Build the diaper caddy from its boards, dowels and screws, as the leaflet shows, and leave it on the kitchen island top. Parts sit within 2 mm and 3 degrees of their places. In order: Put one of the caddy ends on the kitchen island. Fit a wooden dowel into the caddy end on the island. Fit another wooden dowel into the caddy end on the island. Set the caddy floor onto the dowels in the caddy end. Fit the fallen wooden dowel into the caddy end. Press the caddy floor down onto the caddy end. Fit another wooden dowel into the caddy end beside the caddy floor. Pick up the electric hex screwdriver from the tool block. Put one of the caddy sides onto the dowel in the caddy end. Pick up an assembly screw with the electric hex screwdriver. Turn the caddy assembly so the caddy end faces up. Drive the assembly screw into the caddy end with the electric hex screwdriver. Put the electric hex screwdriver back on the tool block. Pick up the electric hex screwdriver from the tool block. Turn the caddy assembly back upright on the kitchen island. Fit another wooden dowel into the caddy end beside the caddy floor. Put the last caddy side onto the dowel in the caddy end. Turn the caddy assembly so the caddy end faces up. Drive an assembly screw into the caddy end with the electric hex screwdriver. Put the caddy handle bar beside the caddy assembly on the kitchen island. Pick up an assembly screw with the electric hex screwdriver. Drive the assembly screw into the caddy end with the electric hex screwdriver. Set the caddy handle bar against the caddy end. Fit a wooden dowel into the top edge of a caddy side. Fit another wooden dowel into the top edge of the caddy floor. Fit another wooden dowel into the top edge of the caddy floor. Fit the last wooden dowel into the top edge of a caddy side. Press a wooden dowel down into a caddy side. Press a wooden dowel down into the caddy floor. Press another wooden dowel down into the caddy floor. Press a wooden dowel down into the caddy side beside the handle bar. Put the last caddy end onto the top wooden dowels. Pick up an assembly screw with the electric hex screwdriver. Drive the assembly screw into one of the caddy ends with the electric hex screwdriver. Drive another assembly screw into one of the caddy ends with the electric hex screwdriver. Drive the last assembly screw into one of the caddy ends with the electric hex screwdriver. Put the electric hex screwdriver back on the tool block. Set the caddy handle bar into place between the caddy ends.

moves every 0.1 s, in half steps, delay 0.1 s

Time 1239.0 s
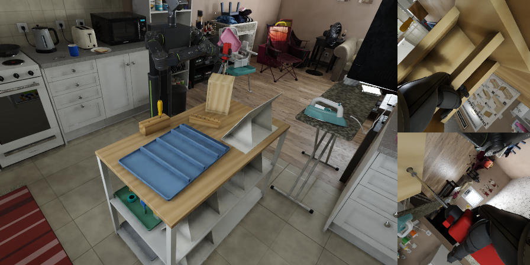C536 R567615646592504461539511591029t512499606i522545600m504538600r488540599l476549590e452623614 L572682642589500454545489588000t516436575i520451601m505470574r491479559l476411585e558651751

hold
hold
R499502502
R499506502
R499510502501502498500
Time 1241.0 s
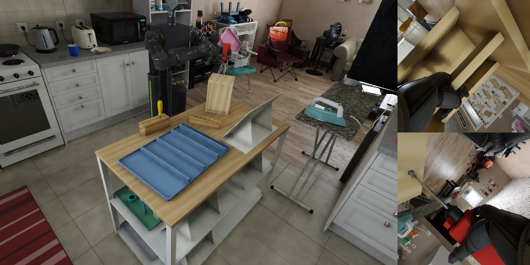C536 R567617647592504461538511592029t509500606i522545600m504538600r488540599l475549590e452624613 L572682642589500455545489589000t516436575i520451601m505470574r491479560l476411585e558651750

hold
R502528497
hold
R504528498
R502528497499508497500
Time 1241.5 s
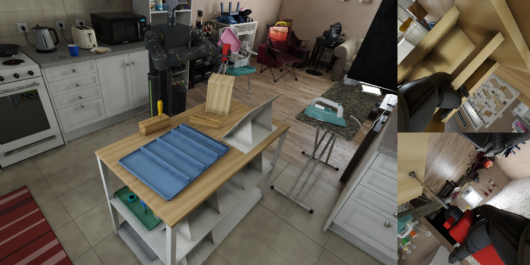C536 R567617647592504461538511592029t509500606i522545600m504538600r488540599l475549590e451624613 L572682642589500455545489589000t516436575i520451601m505470574r491479560l476411585e558651750

R502528497
R502530497
hold
hold
R504528498
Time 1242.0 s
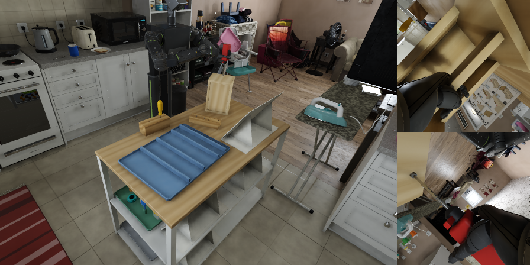C536 R567618646592504461538511592029t509500606i522546600m504538600r488540599l475549590e451625614 L572682642589500455545489589000t516436575i520451601m505470574r491479560l476411585e558651750

hold
hold
hold
hold
hold
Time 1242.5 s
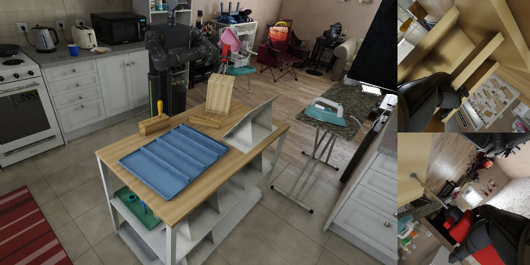C536 R567618646592504461538511592029t509500606i522546600m504538600r488540599l475549590e451625614 L572682642589500454545489588000t516436575i520451601m505470574r491479560l476411585e558651751

hold
hold
hold
hold
hold
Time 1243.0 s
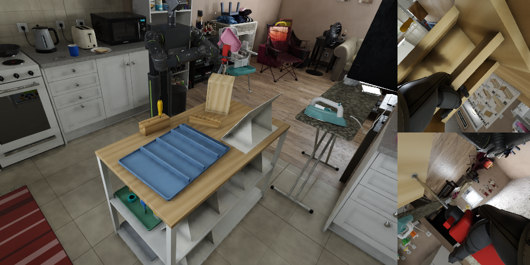C536 R567619646592504462538511592029t510500606i522546600m504538600r488540599l475549590e451625614 L572682642589500454545489588000t516436575i520451601m505470574r491479560l476411585e558651751

hold
hold
hold
hold
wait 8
R502516501498502499500
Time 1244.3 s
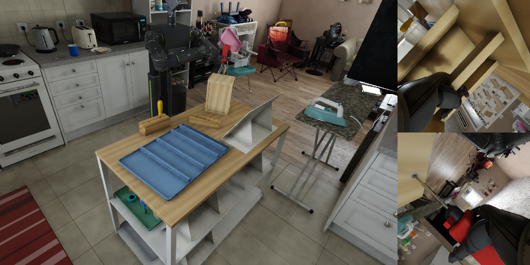C536 R567619646592504462538511592029t510500606i522546600m504539600r488540599l475549590e451625614 L572682642589500454545489588000t516436575i520451601m505470574r491479560l476411585e558651751

R502514501500496500500
R502508501500494500500
R502502501502494501500
R501494498
R500484500
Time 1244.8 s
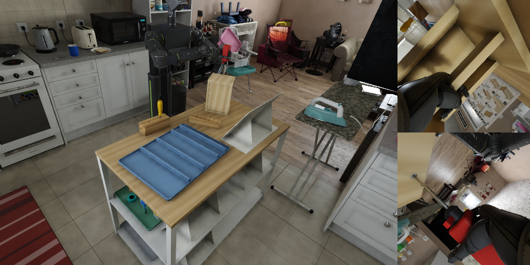C536 R567619647594506467532511594030t511499606i522545600m504538600r488540599l475549590e450619612 L572682642589500454546489588000t516436575i520451601m505470574r491479560l476411585e558651751

R497474501
R496464502
R496472502
R498484503
hold
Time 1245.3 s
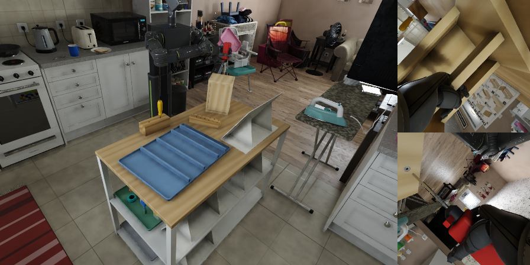C536 R567614646594505466533510594030t512499606i522545600m504538600r488540599l476549590e451617612 L572682642589500455545489589000t516436575i520450601m505470574r491479560l476411585e558651751

hold
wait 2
R498498503499498502500
hold
R498498503
hold
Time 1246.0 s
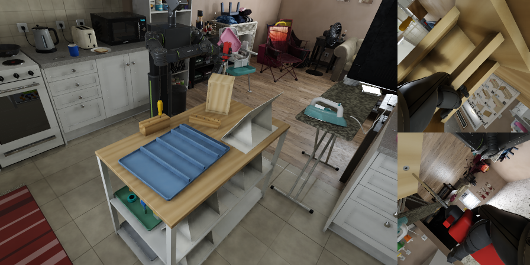C536 R567614647594505467532511594030t512499606i522545600m504538600r488540599l476549590e451616612 L572682642589501455545489589000t516436575i520450601m505470574r491479560l476411585e558651751

hold
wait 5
R498474503
R497452498500502500500
R488444468499506497500
R477454431498512496500
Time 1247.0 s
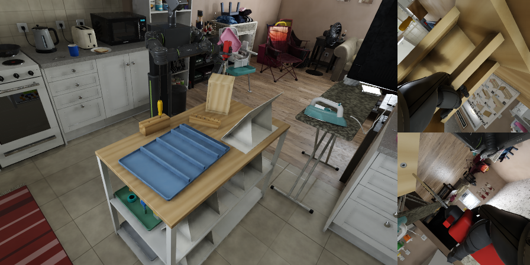C536 R567609646594505467533511594030t512499606i522545600m504538600r488540599l476549590e450611611 L572682642589501455545489589000t516436575i520450601m505470574r491479560l476411585e558651751

R467480400499516494500
R459504387499518494500
R456528387498518496500
R453544392499518497500
R449556399498518499500
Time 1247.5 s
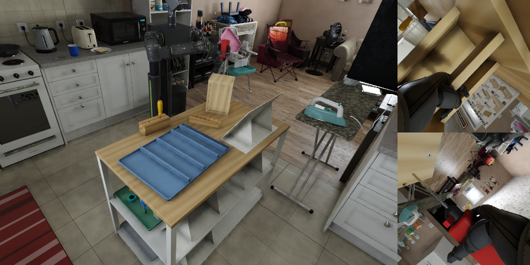C536 R560609624590501456544510589030t512499606i522545600m504538600r488540599l476548590e437610608 L572682642589501455545489589000t516436575i520450601m505470574r491479560l476411585e558651751

R446562402498518499500
R443568410499518502500
R443574414501518503500
R438580421501518503500
R438582425501518503500
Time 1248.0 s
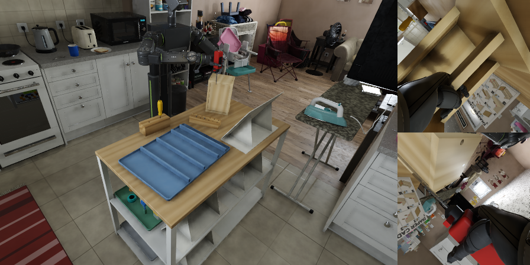C536 R548623603583501445555511583030t512499606i522545600m504538600r488540599l476548590e423618607 L572682642589501455545489589000t516436575i520450601m505470574r491479560l476411585e558651751

R435582428502518504500
R434582430502518504500
R431580428505518503500
R428578428503518502500
R429578431502520504500
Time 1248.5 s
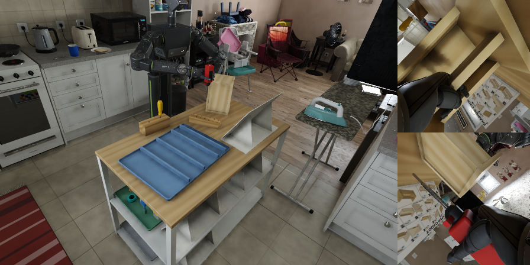C536 R534641587576503435565510575030t512499606i522545600m504538600r488539599l476548590e412627610 L572682642589501455545489589000t516436575i520451601m505470574r491479560l476411585e558651751

R432580436502520504500
R450578453501516503500
R469574474
R486560493
R494544501
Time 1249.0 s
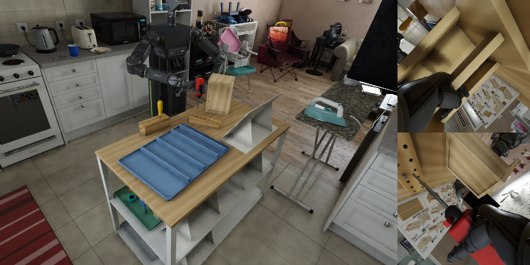C536 R522658575568505427572510568030t512499606i522545600m504538600r488539599l476548590e407635614 L572682642589501455545489589000t516436575i520451601m505470574r491479560l476411585e558651751

R498524503
hold
hold
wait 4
R501494503
hold
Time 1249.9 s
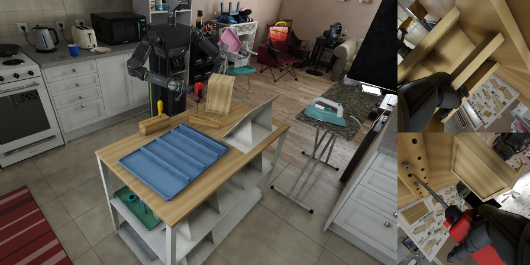C536 R522663575568505427573511568030t512499606i522545600m504538600r488539599l476548590e407637614 L572682642589501455545489589000t516436575i520451601m505470574r491479560l476411585e558651751

hold
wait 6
R499504504
R501510506501500503500
R501514506
R501514506
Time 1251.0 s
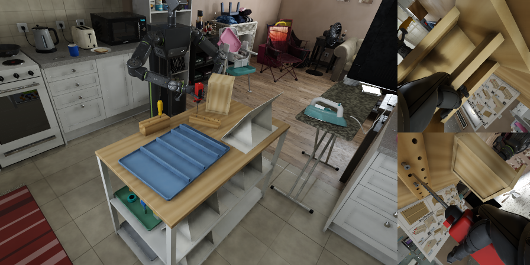C536 R522664575568505427572511568030t512499606i522545600m504538600r488539599l476548590e408638614 L572682642589501455545489589000t516436575i520451601m505470574r491479560l476411585e558651751

R499512504
R499508504
R499506504
R499506504
R499506504
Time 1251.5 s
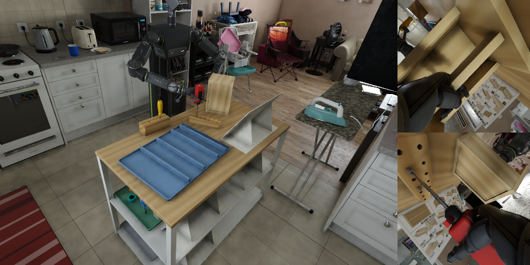C536 R522667575568506427572511568030t512499606i522545600m504538600r488539599l476548590e408639615 L572682642589501455545489589000t516436575i520451601m505470574r491479560l476411585e558651751

R501504503
R499506502
R499508502
R498510503
hold
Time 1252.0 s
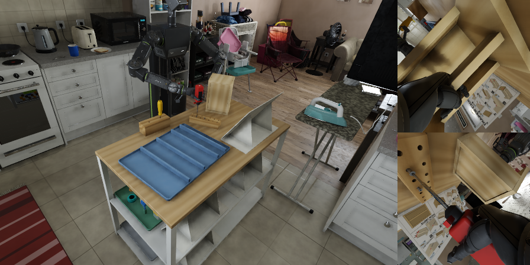C536 R523667575568506427572511568030t511499606i522545600m504538600r488540599l475548590e408639615 L572682642589500455545489589000t516436575i520451601m505470574r491479560l476411585e558651751

hold
R497510501
hold
hold
hold
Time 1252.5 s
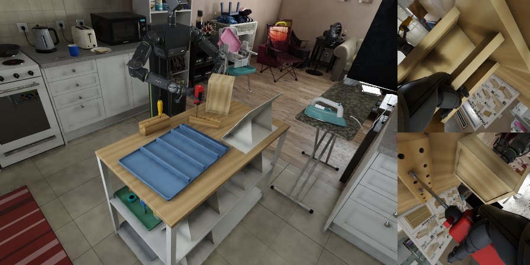C536 R522668575568506427572511568030t511499606i522545600m504538600r488540599l475548590e409639615 L572682642589501455545489589000t516436575i520450601m505470574r491479560l476411585e558651751

hold
hold
hold
hold
hold
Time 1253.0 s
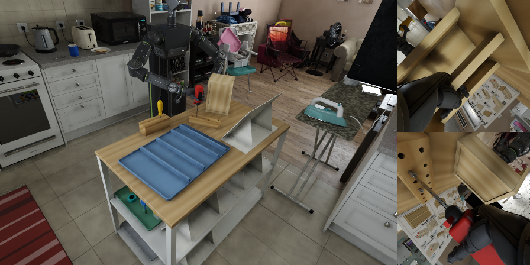C536 R522668575568506427572511568030t511499606i522545600m504538600r488540599l475548590e409639615 L572682642590501455544489589000t516436575i520450601m505470574r491479560l476411585e558651750

hold
hold
hold
hold
hold
